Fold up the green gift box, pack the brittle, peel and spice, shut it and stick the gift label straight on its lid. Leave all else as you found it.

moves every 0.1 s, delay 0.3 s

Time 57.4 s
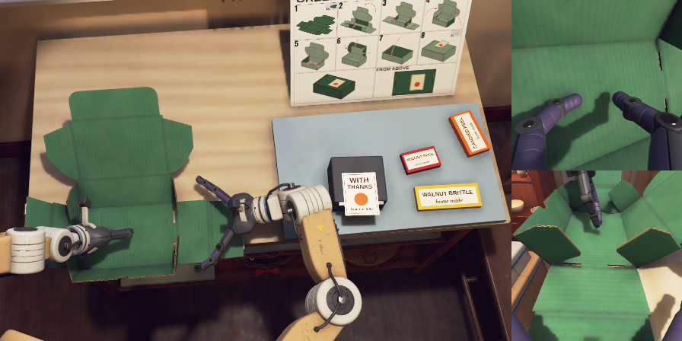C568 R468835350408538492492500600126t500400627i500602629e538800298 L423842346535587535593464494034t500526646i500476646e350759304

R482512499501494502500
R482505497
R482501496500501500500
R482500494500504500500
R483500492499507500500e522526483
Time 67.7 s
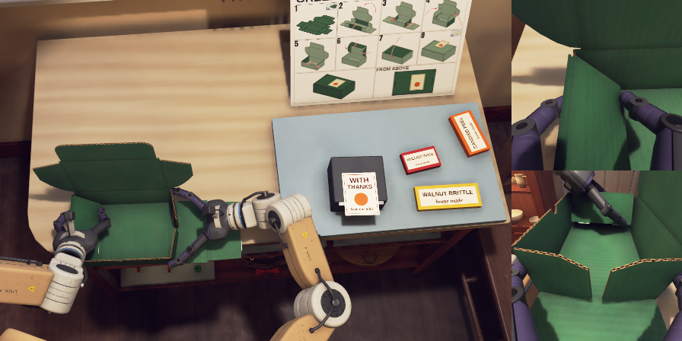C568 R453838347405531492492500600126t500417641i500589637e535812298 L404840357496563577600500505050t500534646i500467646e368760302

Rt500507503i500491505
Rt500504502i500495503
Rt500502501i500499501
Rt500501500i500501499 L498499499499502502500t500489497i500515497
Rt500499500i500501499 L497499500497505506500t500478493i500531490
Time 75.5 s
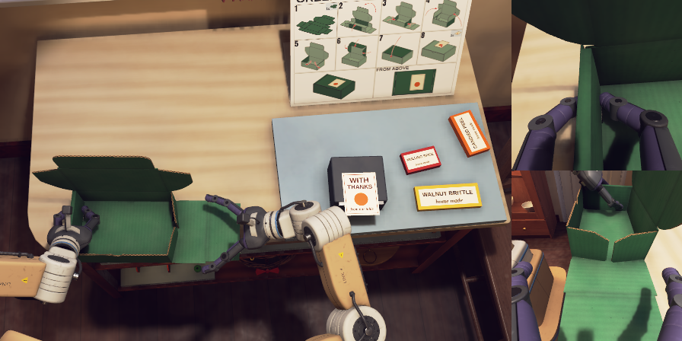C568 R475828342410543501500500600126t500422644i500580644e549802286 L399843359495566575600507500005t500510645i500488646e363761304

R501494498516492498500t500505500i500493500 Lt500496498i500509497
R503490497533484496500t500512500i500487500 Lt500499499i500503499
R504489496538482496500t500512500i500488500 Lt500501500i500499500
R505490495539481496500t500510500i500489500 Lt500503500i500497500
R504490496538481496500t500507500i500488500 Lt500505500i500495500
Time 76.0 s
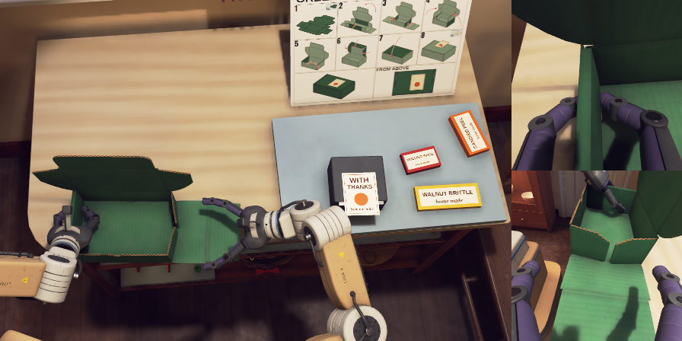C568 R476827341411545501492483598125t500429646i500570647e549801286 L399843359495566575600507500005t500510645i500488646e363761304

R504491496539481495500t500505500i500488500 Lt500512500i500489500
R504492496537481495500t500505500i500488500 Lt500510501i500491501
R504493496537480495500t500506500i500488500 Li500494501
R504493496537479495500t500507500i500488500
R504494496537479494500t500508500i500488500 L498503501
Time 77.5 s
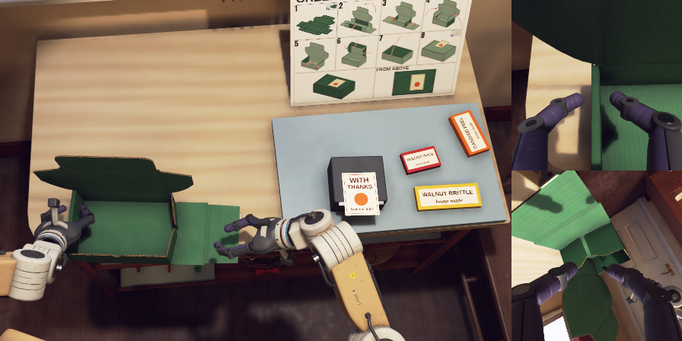C568 R485820336419558510465466413032t500471646i500520647e556789276 L399829355500574568600501499029t500523646i500477647e354752300

R504503496534475491500t500507498i500491497 L520494494490504492500
R504504496534475491500t500502501i500505502 L522497495491505491500
R504505496534475491500i500504501 L522499495492505491500
R504506496533474491500t500498501 L521501495493505491500
R504506496533474490500 L517508495493505492500
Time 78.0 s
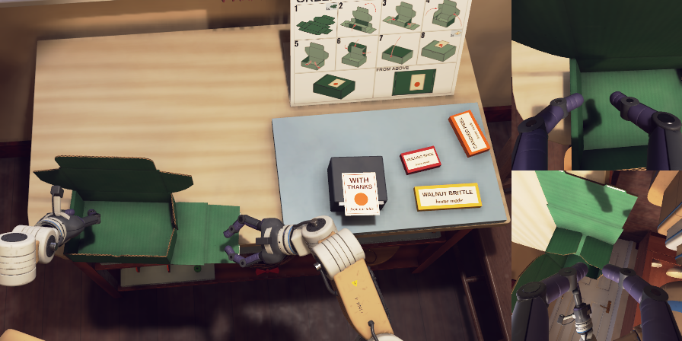C568 R488822335423562513510532406013t500483645i500512645e558788272 L407823351511585551599490495029t500523646i500477647e351748297

R504507495533474490500 L511517496494504493500
R504508495532473490500 L506522498495502494500
R504509496532473490500 L503523498496502495500
R505509496531473490500 L502523498496502495500
R505509496529475490500 L501522498496502495500
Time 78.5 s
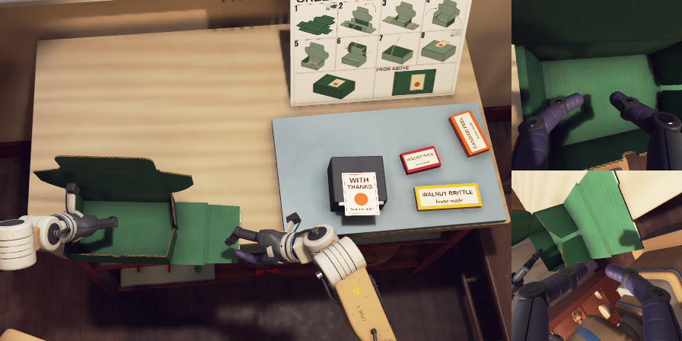C568 R491827333426566516555572459020t500481646i500518646e559789269 L417828349527589538596475489029t500523646i500477647e349754301

R502505497518484494500 L500513499
hold
L499499498
R499499499
L499499499
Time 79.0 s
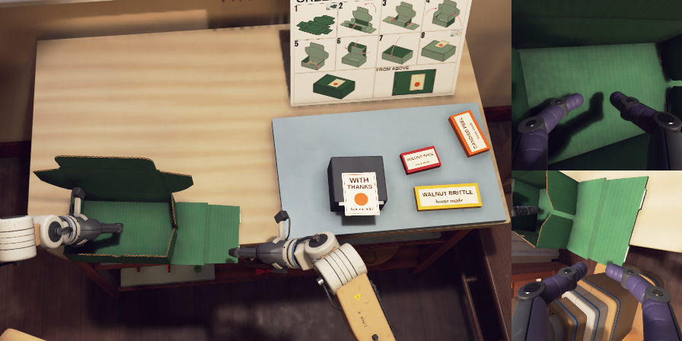C568 R493832332429568518570569518020t500481646i500518646e560789266 L418839349534588532594468488029t500523646i500477647e345763305

hold
R500507497502501499500 L499503499
R501521495504502499500 L499510500500502500500
R501531495503502500500 L499513500
R500533498502501500500 L498510500
R495526499 L498507499
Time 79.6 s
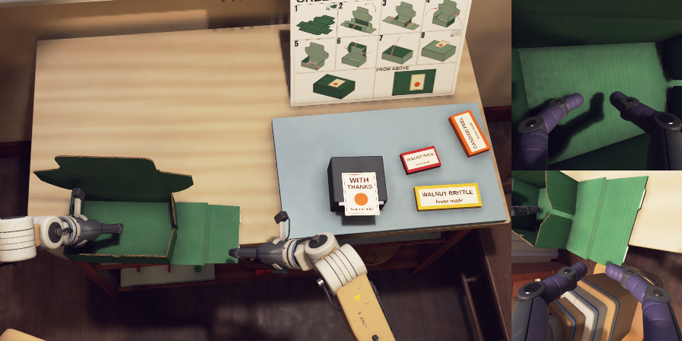C568 R494833331429568519571568518020t500481646i500518646e561790265 L418840348534588532594468488029t500523646i500477647e345764306

R489512499 L500506498i500496502
R484502499 Li500494503
R483498500 Li500493503
R486490500 Li500492504
R492477501e499493505 Li500491504
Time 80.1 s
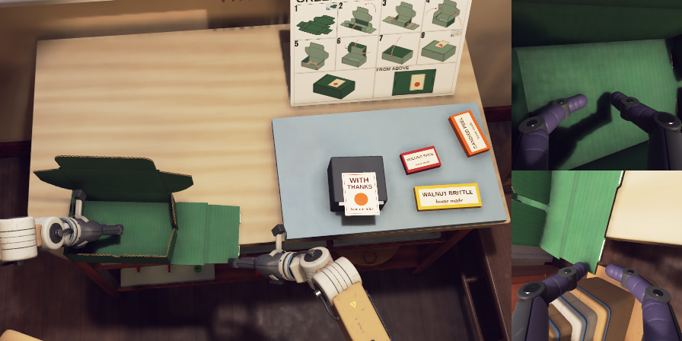C568 R492848331430568522571567520020t500481646i500518646e561793263 L418843349534588532594468486025t500523646i500482644e345766307

R495469503e498491506 Li500490505
R494467508e496492512 Li500489505
R492469511e494492516 Li500488505
R489471513 Li500487505
R487471514
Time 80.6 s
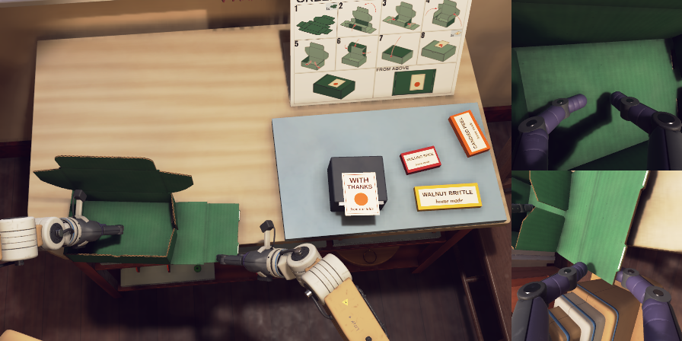C568 R486840331430568523571567520020t500481646i500518647e561791265 L418843349534588532594468486025t500523646i500481644e345766307

R484472515 Li500486505
R482474514i500498500 Li500485506
R479476513
R477478510i500497500 Li500484506
R474479508i500497499 Li500483505
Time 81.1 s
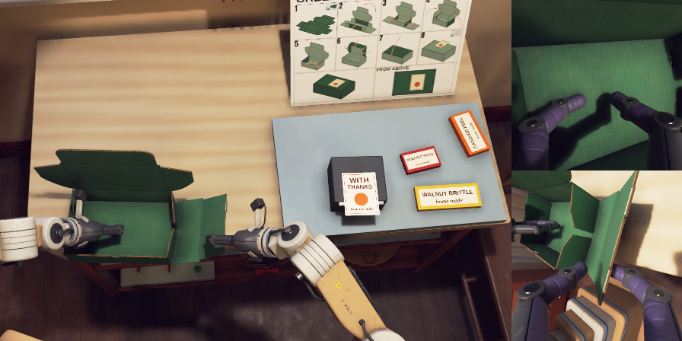C568 R480825339430568522571567519022t500481646i500520647e556786275 L418843349534588532594468486026t500523646i500481645e345766307

R473483506501500500500i500497499 Li500482505
R471486505503500500500i500497499 Li500482505
R472489505505501500500 Li500481505
R473493507507500500500 Li500480505
R473496509509500500500
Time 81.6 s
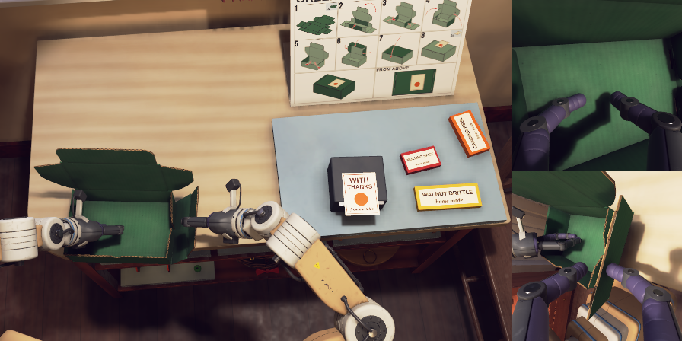C568 R467814344430568522571567520020t500481646i500518647e549781287 L418843349534588532594468486026t500523646i500480646e345766306

R473499510510500500500 Li500479505
R474503510511500500500
R475506511512500500500 Li500478504
R476510511511500500500i500500499e490507511
R478514510510501500500i500501500e491509511 Li500477504
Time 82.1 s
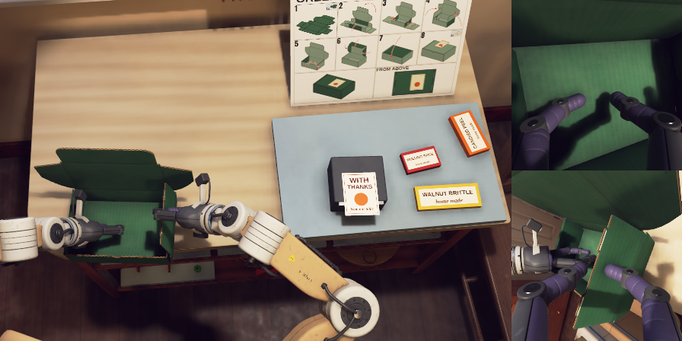C568 R454811348430565530572564527019t500481646i500517646e542780294 L418842349534588532594468486027t500523646i500480646e345765306

R487516509508501500500e495512506
R504514507504500500500 Li500477504
R516511505i500503502
R521509504499500500500i500504502 Li500476504
R517505503498500500500i500506503
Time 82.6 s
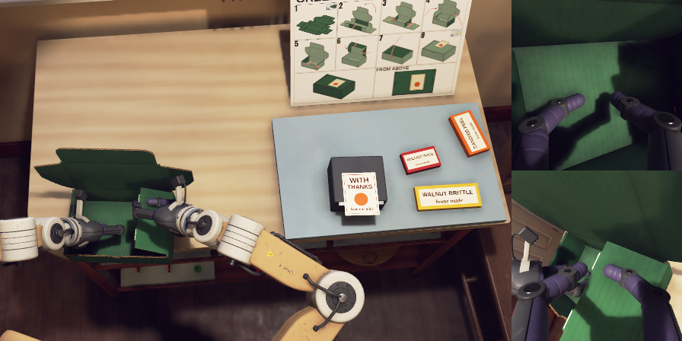C568 R442817355431558543572557539017t500481646i500515645e538784299 L418842349535588532594468486028t500523646i500479646e345765307

Ri500507503 Li500476504
R501501499i500507503
Ri500507503 Li500476504
Ri500508503 Li500475504
Ri500509502
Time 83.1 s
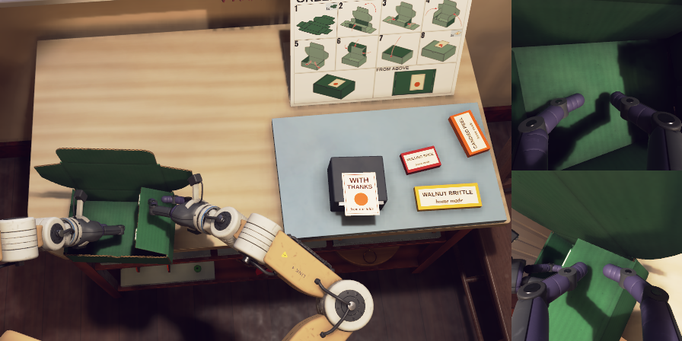C568 R449821358430558543572558539017t500481646i500515646e542787296 L418842349535588532594468486028t500523646i500478646e345765306

Ri500509502
Rt500489500i500522501 Li500474504
R501501500t500485500i500528501
R502502500i500529500
R502503499i500525500
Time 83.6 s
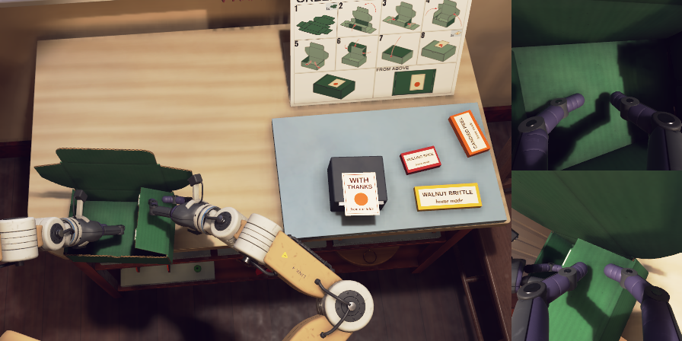C568 R450821357430558543572557539019t500481646i500516646e542787295 L418842349535588532594468486028t500523646i500478646e345765307

R502503499499501499500i500515500 Li500474504
R503501500t500499500i500497500 Li500473504
R503500500499500500500i500488500
R503500500499500500500i500487500
R503500500t500501500
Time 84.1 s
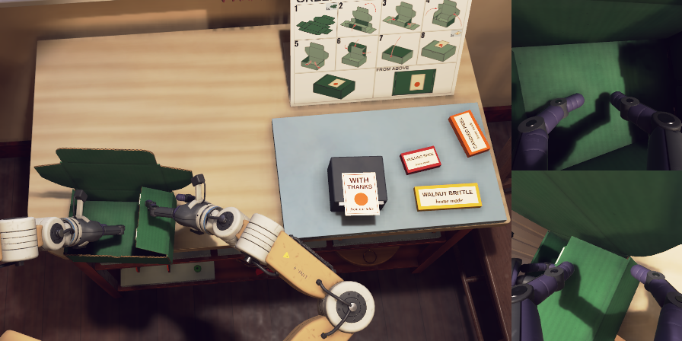C568 R451822358431558543573557538065t500466646i500547646e543787295 L419842349535588532594468486028t500523646i500478646e345765306

R502500500 Li500472504
R502501500500500499500i500498500
R502501500
R500504500501501499500t500502500
R496511500505502498500
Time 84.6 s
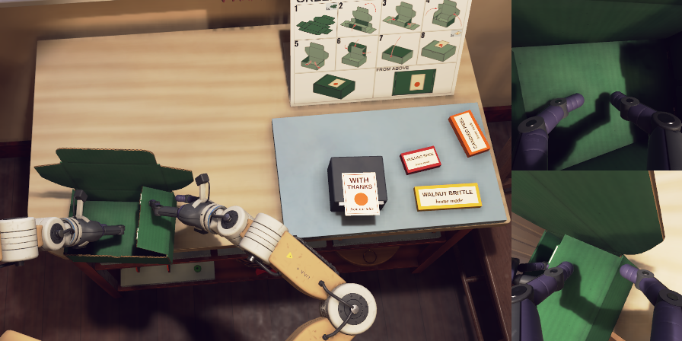C568 R453823358431559542573558538052t500466646i500534646e543788294 L419842349535588532594468486029t500523646i500478646e345765306

R494515500508503496500
R494515499508504494500 Li500471504
R493512498507507491500t500502499
R493508498506510488500
R494505498506511487500
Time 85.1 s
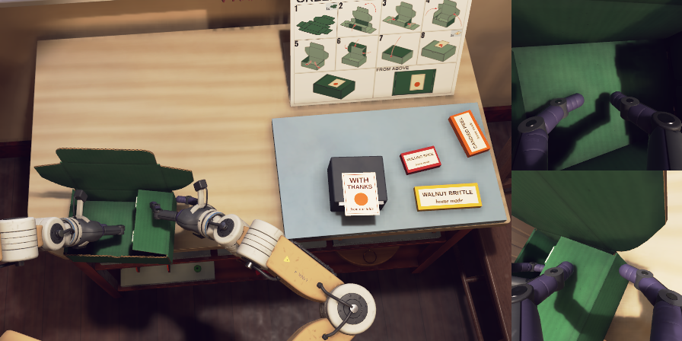C568 R453828359435558549576551539052t500466646i500534646e544790294 L419842349535588532594468486029t500523646i500478646e345765307

R494505498505512487500t500501500
R494506498505513487500
R494507499505513486500e451472528
R494507499504514486500t500500501e441468524
R495509500503515487500e433468520
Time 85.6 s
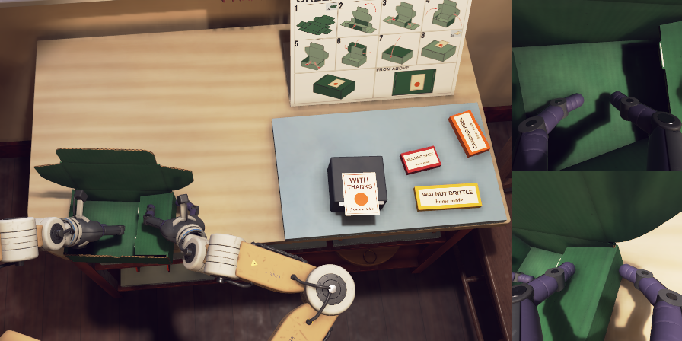C568 R451832358456563564590533530050t500467645i500533647e534786302 L419842349535588532594468486029t500523646i500478646e345765306

R496511501503515487500t500499501e430471513
R496512502503515486500e424472505 Li500471504
R498508502502512489500e439477498
Li500470504
hold
